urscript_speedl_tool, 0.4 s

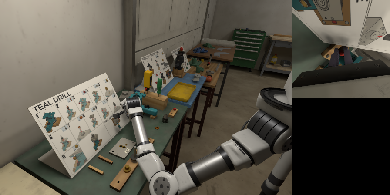R -68 536 840, -13 64 76, -72 -59 37, 16. Base. Camera 593, 3 47 88, 100 -5 0

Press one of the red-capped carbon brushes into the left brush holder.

speedl(in_tool([0.005, 0.008, 0.006, 0.01, 0.00, -0.02]), a=5)
rq_move(255)
set_base([0.000, 0.000, 0.000])
